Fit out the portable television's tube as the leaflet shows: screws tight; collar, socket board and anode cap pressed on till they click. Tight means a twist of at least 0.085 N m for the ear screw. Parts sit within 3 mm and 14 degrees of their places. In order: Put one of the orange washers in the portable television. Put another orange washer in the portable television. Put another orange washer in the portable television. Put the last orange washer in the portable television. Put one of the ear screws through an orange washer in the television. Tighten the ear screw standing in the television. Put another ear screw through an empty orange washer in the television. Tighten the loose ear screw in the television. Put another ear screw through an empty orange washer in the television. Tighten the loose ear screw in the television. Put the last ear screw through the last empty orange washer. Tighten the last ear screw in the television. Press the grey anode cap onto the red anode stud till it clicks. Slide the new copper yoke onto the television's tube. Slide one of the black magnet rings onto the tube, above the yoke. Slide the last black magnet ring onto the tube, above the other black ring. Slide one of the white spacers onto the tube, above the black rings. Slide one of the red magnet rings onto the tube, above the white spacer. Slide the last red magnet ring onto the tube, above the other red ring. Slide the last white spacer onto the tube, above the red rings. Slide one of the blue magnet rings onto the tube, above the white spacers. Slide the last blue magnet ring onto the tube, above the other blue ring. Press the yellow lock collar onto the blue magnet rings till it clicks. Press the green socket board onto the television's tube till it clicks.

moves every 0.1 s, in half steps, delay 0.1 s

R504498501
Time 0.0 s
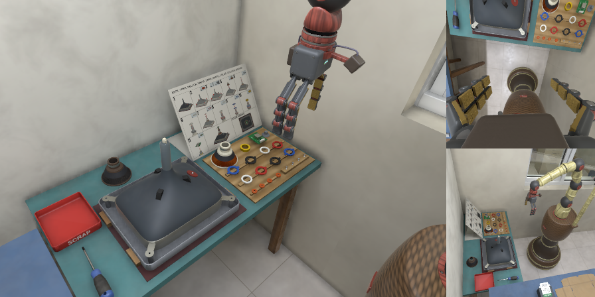C539 R547595396501600500561499579132e625488337

R512500508
R525504520500502500500
R548510537500506500500
R565516554500508500500
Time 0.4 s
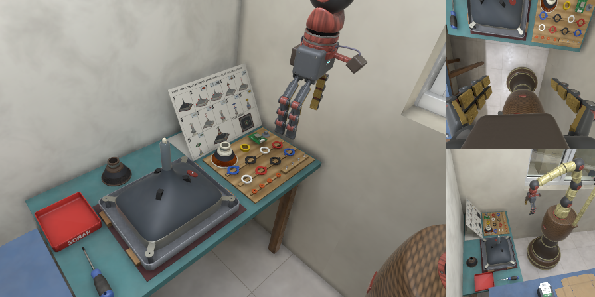C539 R551597400501600500562499578132e626488338

R577518564502508501500
R581520566502508501500
R582522565500508500500
R581522566501508498500
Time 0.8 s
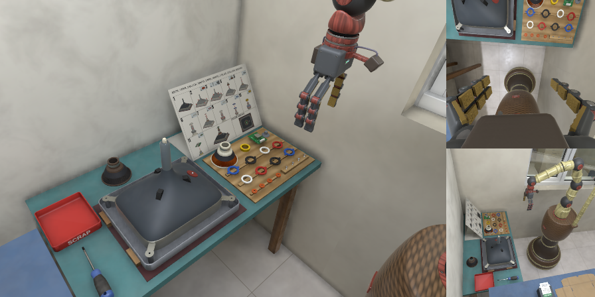C539 R567601413500600499567501574132e628488340

R580522568503510499500
R581522566503510499500
R579520562501508498500
R570518557501506498500
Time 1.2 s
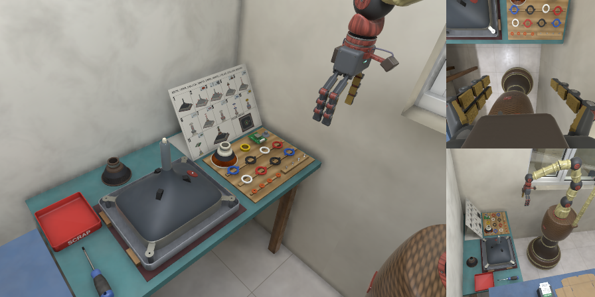C539 R583606426499600499571502570132e629489345

R555514544504506498500
R538510530
R522502515502502497500
R509498504501502498500
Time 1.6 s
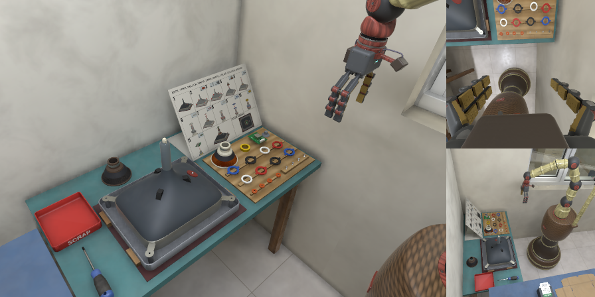C539 R591609433500600499573501568132e630490349

hold
hold
hold
hold
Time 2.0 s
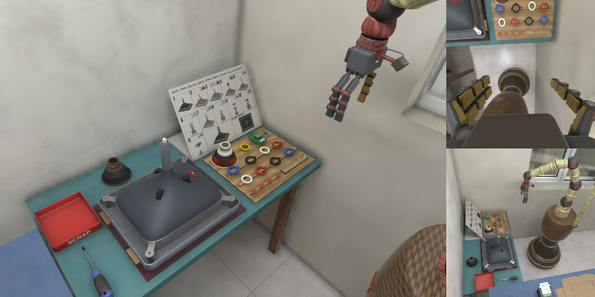C539 R591609433500600500574500567132e630490349

hold
R502494497
hold
hold
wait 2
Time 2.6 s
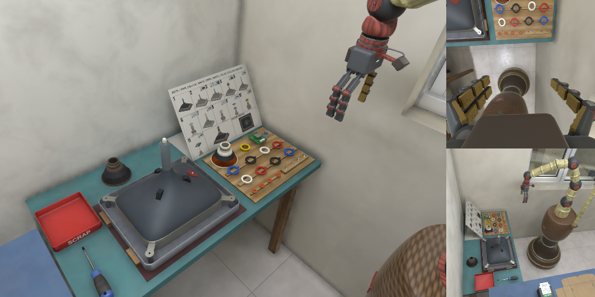C539 R591608433500600500574500567132e630490349

B502500500
B507499500
B514498500
B521497500
B528496500
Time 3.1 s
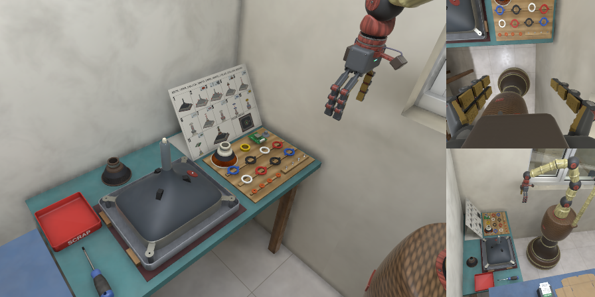C539 R588608437500600500574500567132e626490353

B534496500
B538495500
B542495500
B544494501
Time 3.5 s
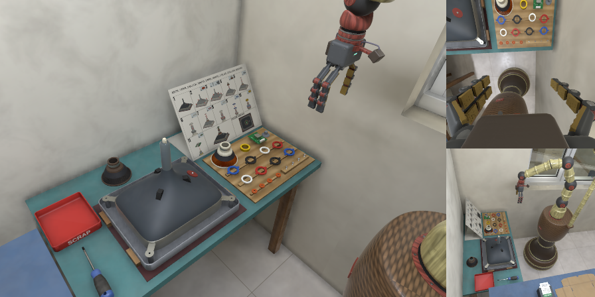C539 R578609446500600500574500567132e615490363

B545494501
B544494500
B543495500
B540495500
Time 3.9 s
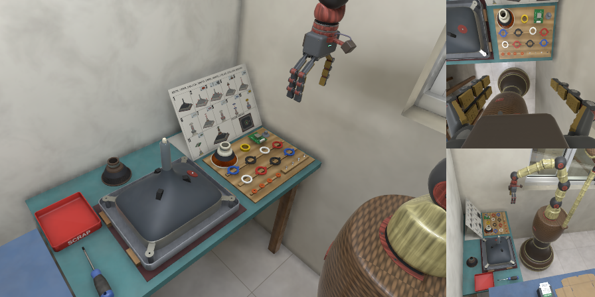C539 R566609459500600500574500568132e603490376

B535495500
B530496500
B524497500
B517498500
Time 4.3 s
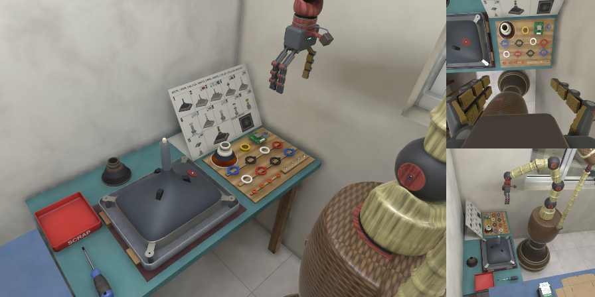C539 R556609469500600500574500568132e594490384

B509499500
hold
hold
hold
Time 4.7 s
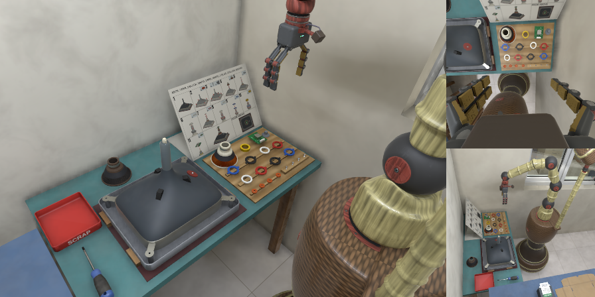C539 R554608471500600500574500568132e592490386

hold
hold
R497514493500510500460
R496534485500522500460
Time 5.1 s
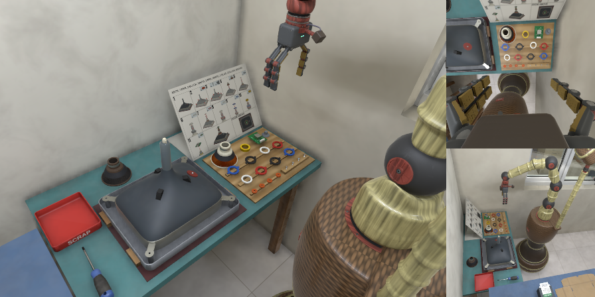C539 R553609471500600500574500567132e592490387

R489562473500536500460
R485582468500548500500
R483594464502556501500
R482598462501556503500
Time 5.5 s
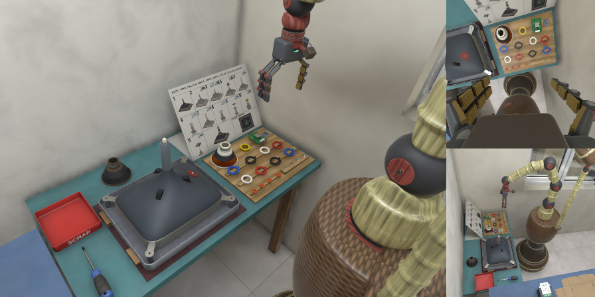C539 R551623466501600500590499543129e588492391

R482598462501556503460
R484598463499558502460
R481596463502558501460
R482598462502558501460
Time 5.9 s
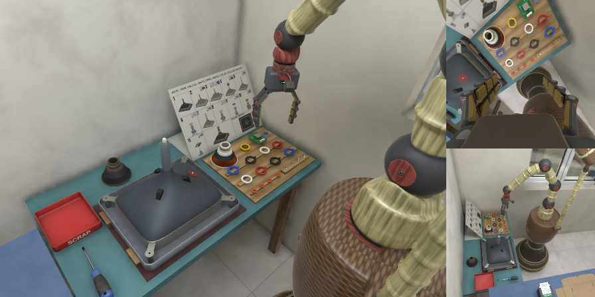C539 R547643459501600500600499504096e582498399

R482598462501556503460
R484598463501556503460
R483598464501558503460
R481598463501558503467
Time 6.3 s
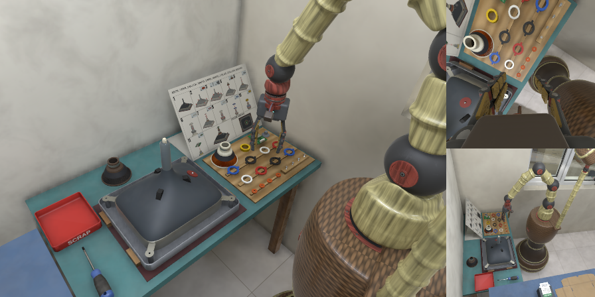C539 R543664452501600500593499464059e572507407

R483596464499556502500
R484594467500552500500
R490582476502538501500
R494568484501524503500
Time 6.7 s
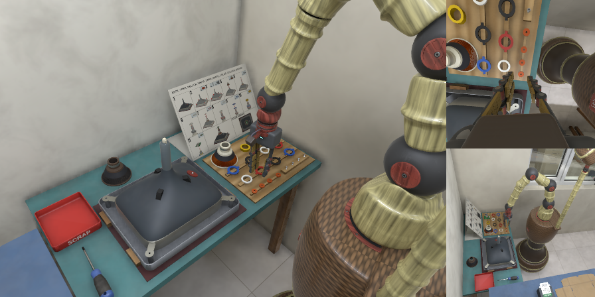C539 R539686444501600500571499430031e561519416

R498546492501512503500
R501530498
R501512498
hold
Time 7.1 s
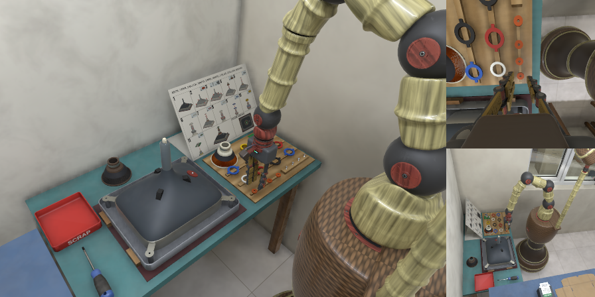C539 R539694443500600499567499426031e558524419

R500496500
hold
hold
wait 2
R502496501
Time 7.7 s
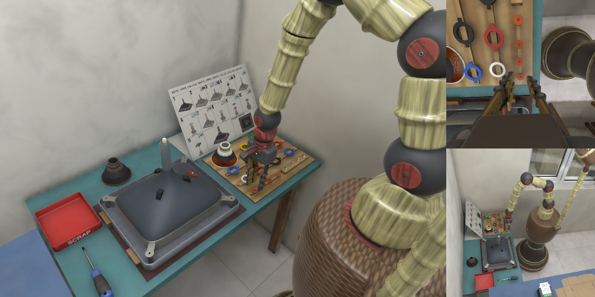C539 R539694444500600500568500426030e558524419

hold
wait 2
R500516500
R499532497
R499536497
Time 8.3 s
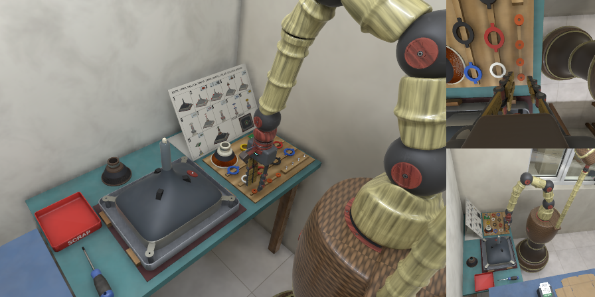C539 R538697444500600500568500426030e556527421

R501526498
R501512498
hold
hold
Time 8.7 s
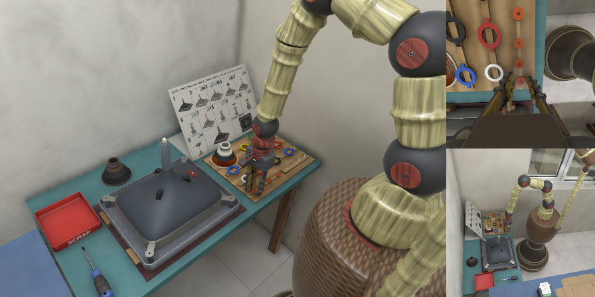C539 R538701444500600500568500426031e555530423

R501498498500500500485
hold
hold
hold
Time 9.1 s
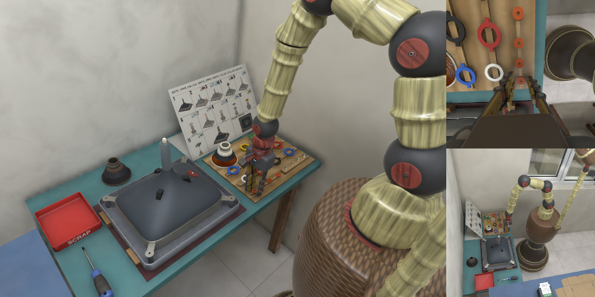C539 R538701444500600500568499426026e555531423

hold
hold
hold
hold
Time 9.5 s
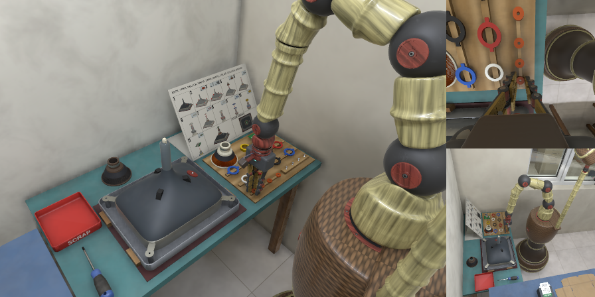C539 R538701443500600500568500426018e555530423

R500476500
R494454501
R471432504502506501500
R446424505500510500500
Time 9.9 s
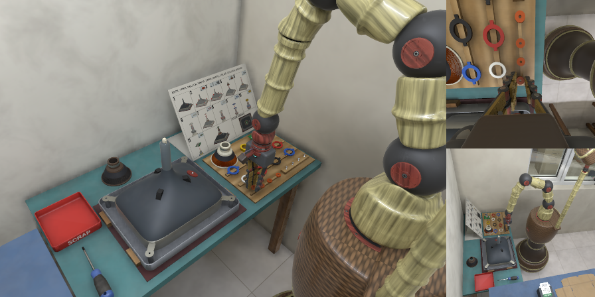C539 R536694444500600500566500425018e557525419

R422422508500512500500
R411426510498514499500
R408430511498514499500
R407428512499514502500
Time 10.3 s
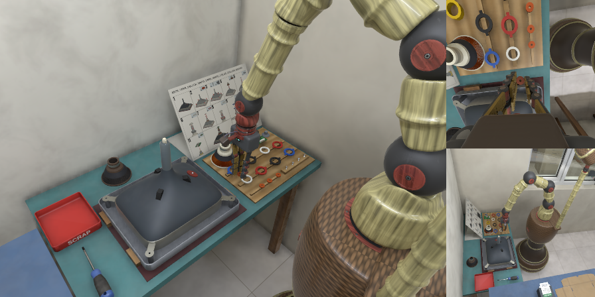C539 R519679446501600500559500419018e554517411

R411428510499514502500
R411428510499514502500
R410432512499514502500
R407436512499516502500
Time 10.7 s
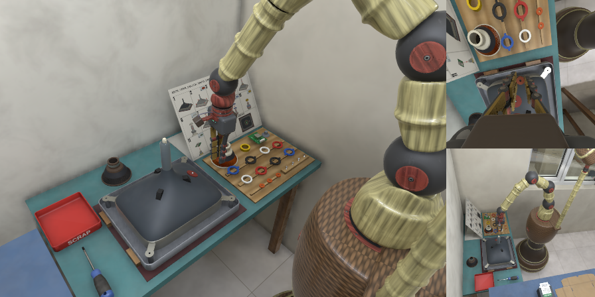C539 R500665449500600500551500414018e551514406

R403444512499516502500
R397454513499516502500
R395470513500518500500
R391482511500518500500
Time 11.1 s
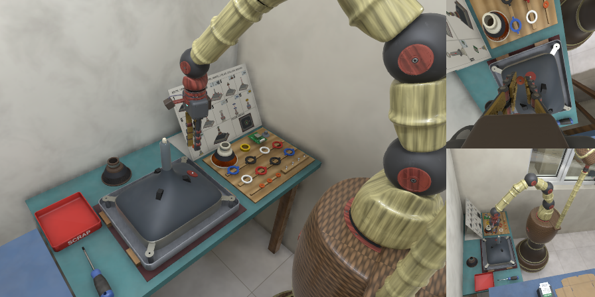C539 R476656452501600500538500408018e543517405

R391490501499518502500
R391494489501518503500
R395496473501518503500
R399496456501518503500
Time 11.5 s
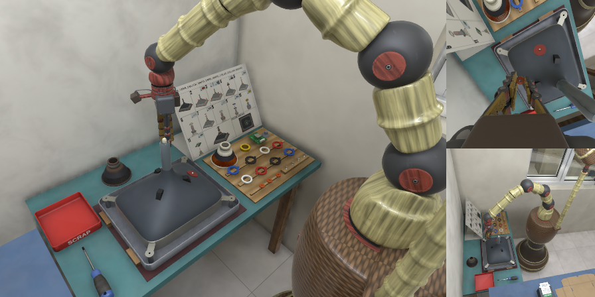C539 R456655450501600500528500404018e531526405

R405500443501518503500
R409504438501518503500
R413518436499516502500
R416530439499516502500
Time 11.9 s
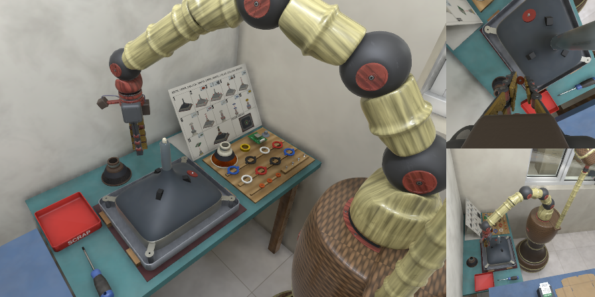C539 R434658436501600500514500401018e519535400

R422548440499514502500
R427558444501514503500
R434570448501512503500
R439574454501512503500
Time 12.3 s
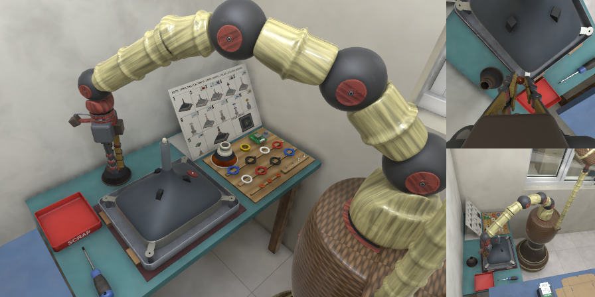C539 R420669426501600500505500400018e508549395

R453572466499510504500
R471566475499506504500
R488548489
R499530497
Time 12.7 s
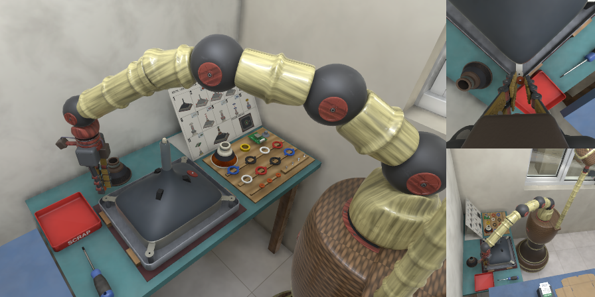C539 R412683420501600500500500400018e502563393

R502512501
R504504501500500500500
hold
hold
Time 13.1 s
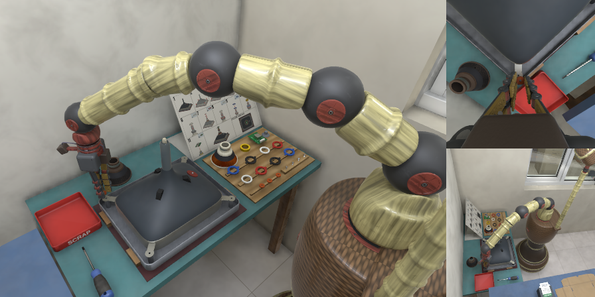C539 R412685421500600500500500400018e501564394

hold
R504494501
R506492502
hold
hold
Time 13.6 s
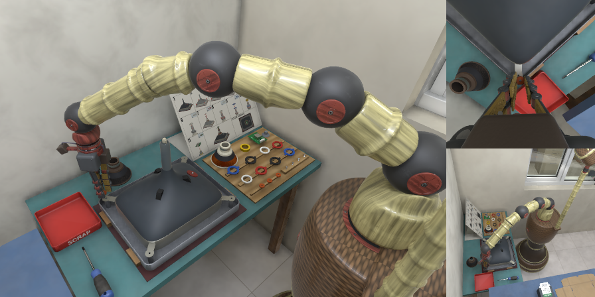C539 R412685421500600500500500400018e501564394

R506496499
hold
hold
R504514505
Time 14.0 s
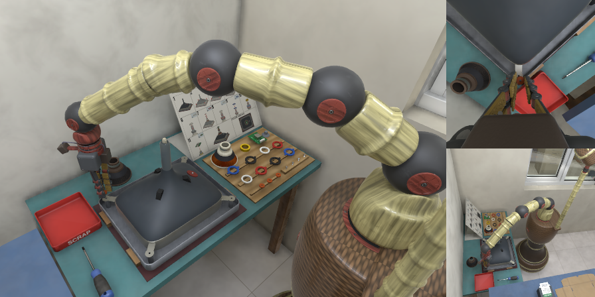C539 R413685421500600500500500400018e501563394

R504530508
R507536507
R502522504499500502509
R504508501
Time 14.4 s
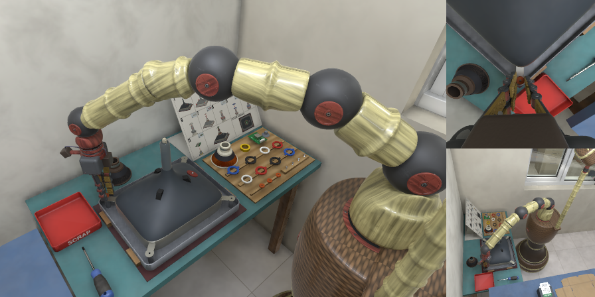C539 R413691422501600500500500400018e500568395

R503500499
hold
hold
hold
